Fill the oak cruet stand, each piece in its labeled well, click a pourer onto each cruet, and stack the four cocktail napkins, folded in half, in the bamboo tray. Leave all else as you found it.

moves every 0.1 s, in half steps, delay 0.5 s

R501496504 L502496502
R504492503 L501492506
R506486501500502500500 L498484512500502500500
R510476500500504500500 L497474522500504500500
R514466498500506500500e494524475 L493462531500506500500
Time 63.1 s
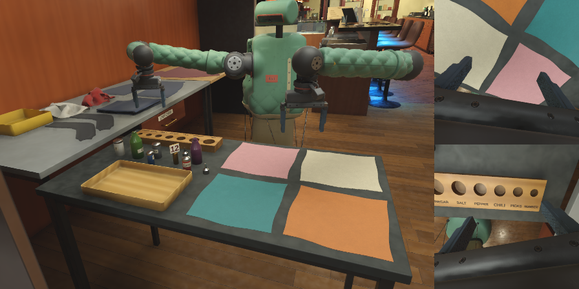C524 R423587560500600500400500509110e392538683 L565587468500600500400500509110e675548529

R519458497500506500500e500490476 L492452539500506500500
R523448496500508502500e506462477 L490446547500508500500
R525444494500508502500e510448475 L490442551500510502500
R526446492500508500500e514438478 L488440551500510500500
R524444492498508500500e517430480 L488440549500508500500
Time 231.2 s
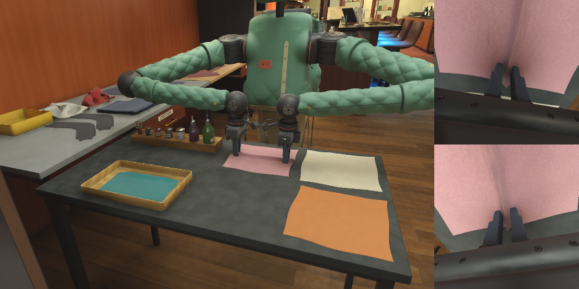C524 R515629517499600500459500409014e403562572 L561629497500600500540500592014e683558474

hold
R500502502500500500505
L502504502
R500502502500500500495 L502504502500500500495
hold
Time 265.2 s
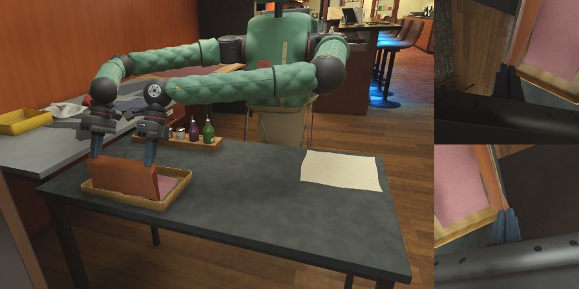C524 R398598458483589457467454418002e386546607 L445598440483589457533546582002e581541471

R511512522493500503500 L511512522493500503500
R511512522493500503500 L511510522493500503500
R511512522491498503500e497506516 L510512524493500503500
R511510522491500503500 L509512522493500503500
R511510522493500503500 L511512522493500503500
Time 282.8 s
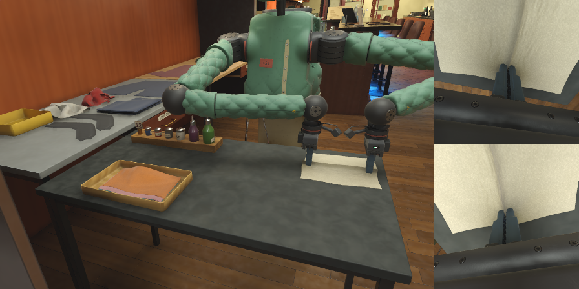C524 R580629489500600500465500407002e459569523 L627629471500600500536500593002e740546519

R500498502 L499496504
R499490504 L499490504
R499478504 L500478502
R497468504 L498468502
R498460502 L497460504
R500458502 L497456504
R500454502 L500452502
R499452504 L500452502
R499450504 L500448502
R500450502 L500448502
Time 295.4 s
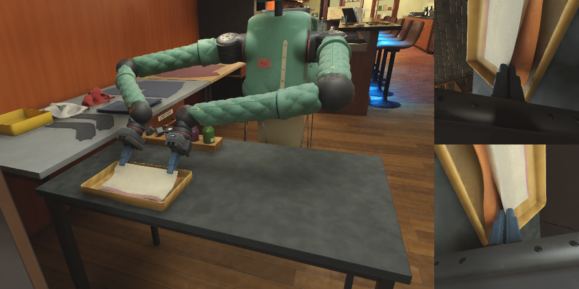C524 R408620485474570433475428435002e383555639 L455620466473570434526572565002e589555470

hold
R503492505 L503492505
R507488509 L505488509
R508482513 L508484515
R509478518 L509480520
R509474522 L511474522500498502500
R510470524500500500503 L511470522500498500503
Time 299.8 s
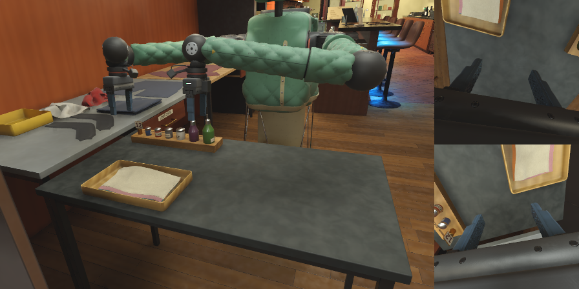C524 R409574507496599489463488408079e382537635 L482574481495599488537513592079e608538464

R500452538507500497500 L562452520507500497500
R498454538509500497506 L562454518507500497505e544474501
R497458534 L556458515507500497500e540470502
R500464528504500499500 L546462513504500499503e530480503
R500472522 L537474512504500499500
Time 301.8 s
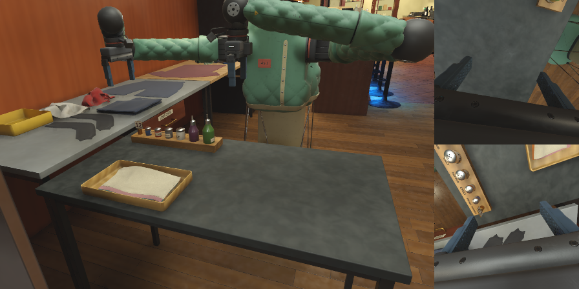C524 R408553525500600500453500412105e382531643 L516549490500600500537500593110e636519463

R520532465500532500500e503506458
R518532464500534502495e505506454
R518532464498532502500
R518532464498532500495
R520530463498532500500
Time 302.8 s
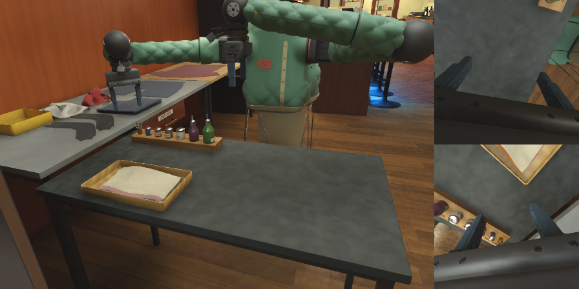C524 R416571505500600500412500453075e383535626 L516549490500600500537500593110e636520463

R518532464500532500500
R520532465498532502495
R518532464498532502500
R518532464500532500495e513510454
R518530464500532500500e516514450
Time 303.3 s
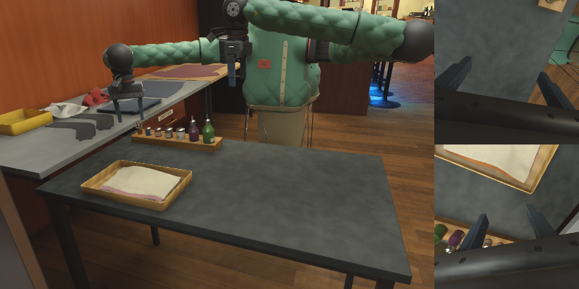C524 R420580496500600500402500478065e384538615 L516549490500600500537500593110e636520463

R520532463498532500495e515518454
R517538468498532500500
R515540472500530500500
R511548480500520500500
R508558489
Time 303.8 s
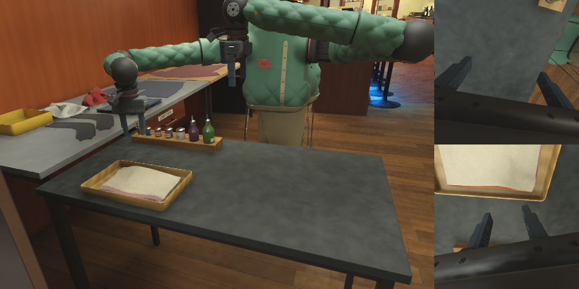C524 R425591485500600500401500511050e386542606 L516549490500600500537500593110e636520463

R505560497500502502500
R502552498
R502540500e506516489
R502528502
R502510502
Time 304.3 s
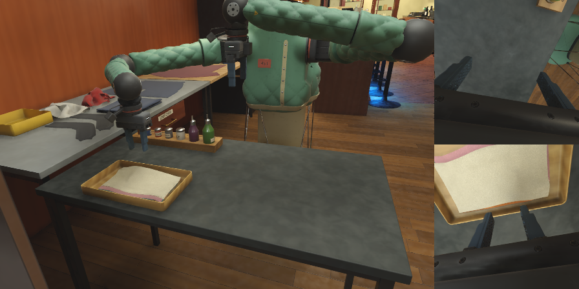C524 R428602476500600500407500536045e389546597 L516549490500600500537500593110e636519463

hold
hold
hold
R502498500
R502502500
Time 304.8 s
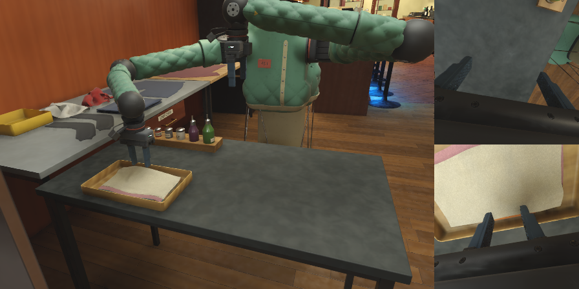C524 R428615476500600500407500537045e390551596 L516549490500600500537500593110e636519463

R502504500
R502504502
R504506503
R504506503
R502506500
R502504502
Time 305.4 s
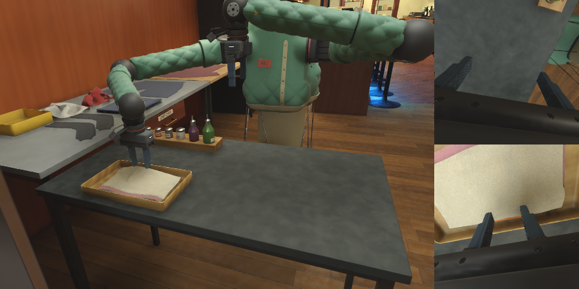C524 R428616476500600500407500537045e390551596 L516549490500600500537500593110e636519463

R504504503
R504504503
R502506502
R501506504
R503504505
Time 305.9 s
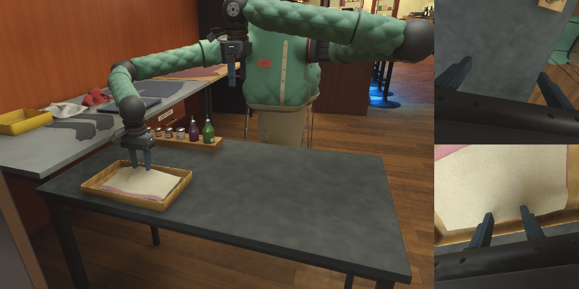C524 R428619476500600500407500537045e390552596 L516549490500600500537500593110e636519463

R504504503
R502504502
R502506502
R504506503
R504506503
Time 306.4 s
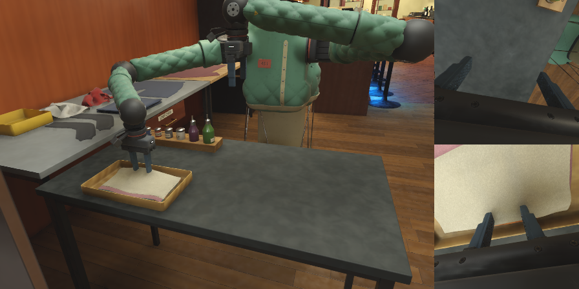C524 R428621476500600500407500537045e390553597 L516549490500600500537500593110e636519463

R503504505
R503504505
R503506505
R504506503
R502504502
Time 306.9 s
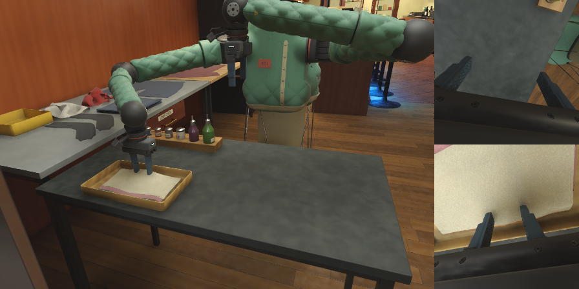C524 R429623477499600500407500537045e390554597 L516549490500600500537500593110e636519463

hold
hold
hold
hold
R504498501
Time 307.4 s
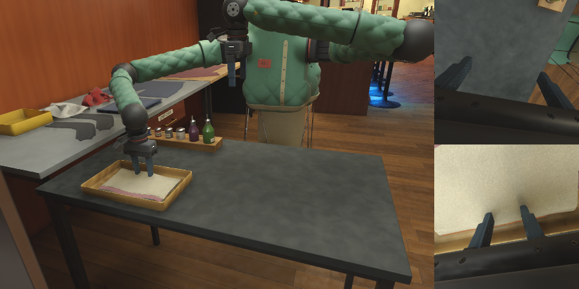C524 R429626477500600500407500537045e390555597 L516549490500600500537500593110e636519463

R504500501
hold
R502500502
hold
R502500502
R502500500
hold
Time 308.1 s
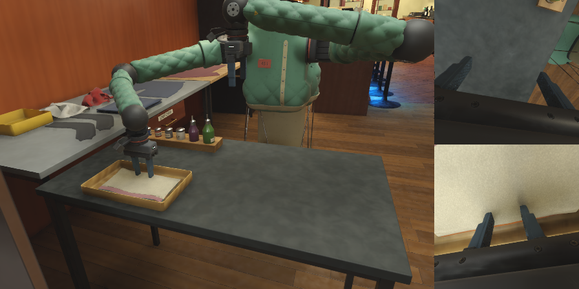C524 R429627477500600500407500537045e390556597 L516549490500600500537500593110e636519463

R502496502
hold
hold
R502498500
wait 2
R502488500
R502478500
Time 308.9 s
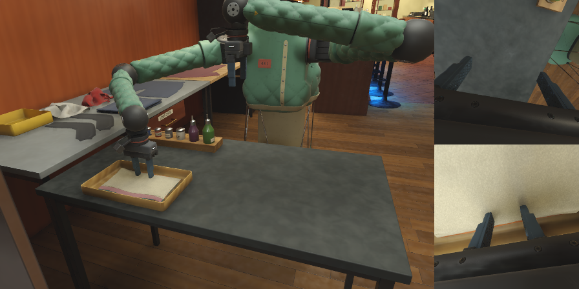C524 R429627478500600500407500537045e390556597 L516549490500600500537500593110e636519463

R502462500
R502452502
R501440504
R503434507500500500504
R504434513
R505438521500500500510e495476507
R505442533
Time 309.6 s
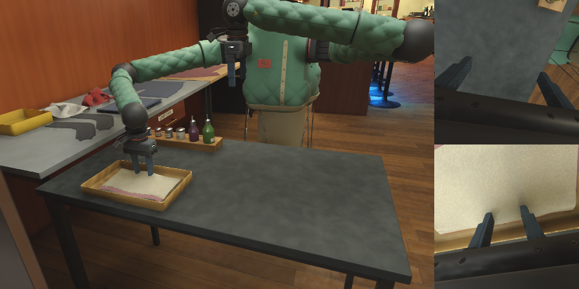C524 R429623477499600500407500537045e390555597 L516549490500600500537500593110e636519463

R504444539500500500506
R505448543
R507446546500500500506
R507448548
R507448548500500500506
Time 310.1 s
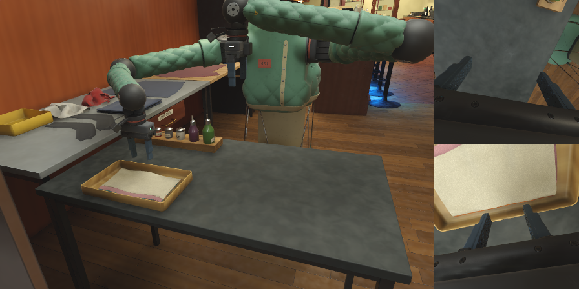C524 R429608480500600500407500537055e389549600 L516549490500600500537500593110e636519463

R505448545
R505448545502500500506
R507446546
R507446548500500500506
R505448547500500500500e496482528 Le492508499
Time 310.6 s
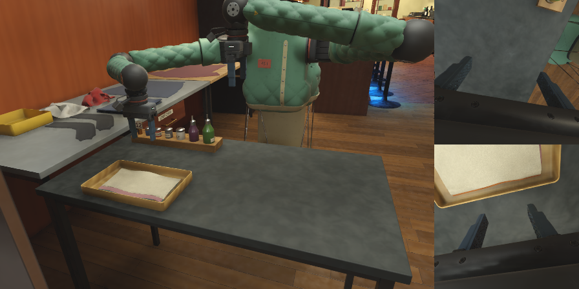C524 R430595491499600499407500537067e386544610 L516549490500600500537500593110e636519463

R507448546502500500506e494480525
R507446546
R507448546500500500507
R505448545
R507448546500500498506
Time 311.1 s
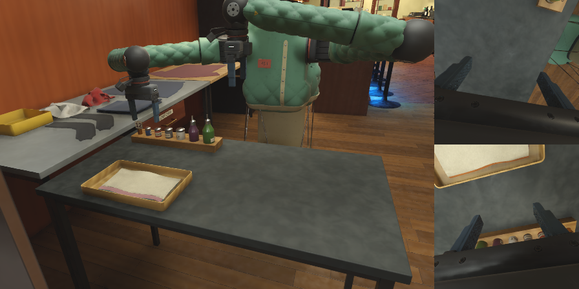C524 R431582503499600499407500537085e383540620 L516549490500600500537500593110e636519463

R507446546
R507448546502500500504
R506452541
R504460537
R504470527
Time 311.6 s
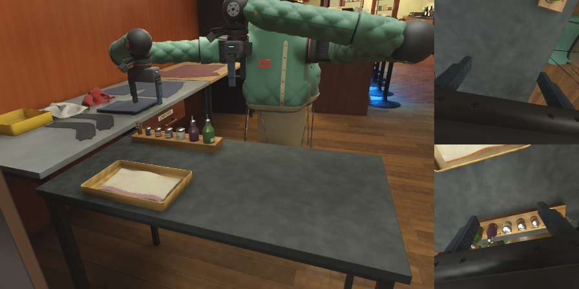C524 R432569515499600499407500537098e382535629 L516549490500600500537500593110e636520463

R505478519
R505486509
hold
hold
hold
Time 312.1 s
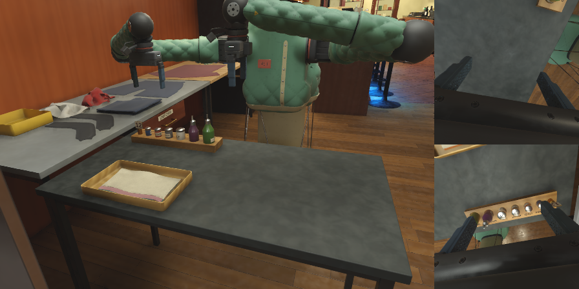C524 R433557526500600500407500537108e382532637 L516549490500600500537500593110e636520463

hold
R502496502
hold
hold
hold
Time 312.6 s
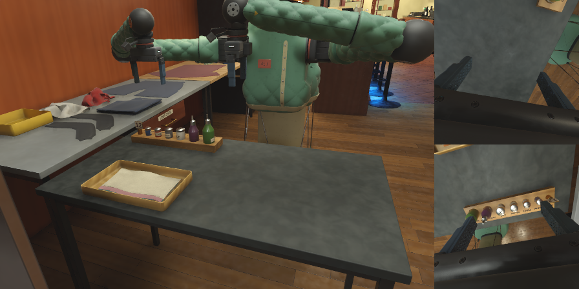C524 R434554528500600500407500537108e382532638 L516549490500600500537500593110e636520463

hold
hold
hold
hold
hold
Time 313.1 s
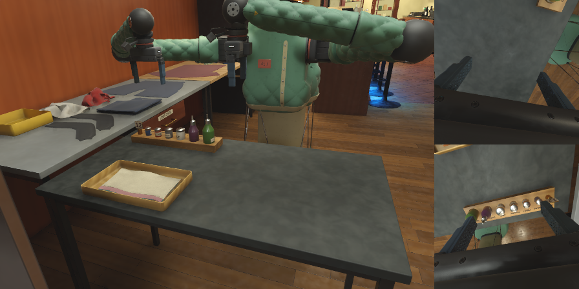C524 R433554528500600500407500537108e382532638 L516549490500600500537500593110e636520463

hold
hold
hold
hold
hold
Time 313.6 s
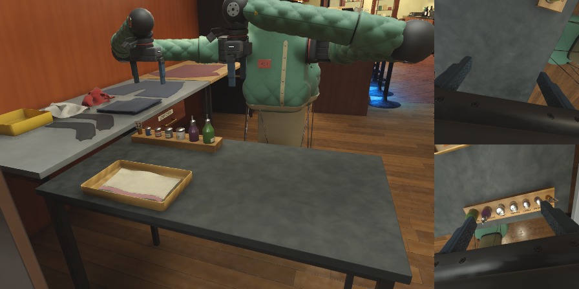C524 R433554528500600500407500537108e382532638 L516549490500600500537500593110e636520463

done
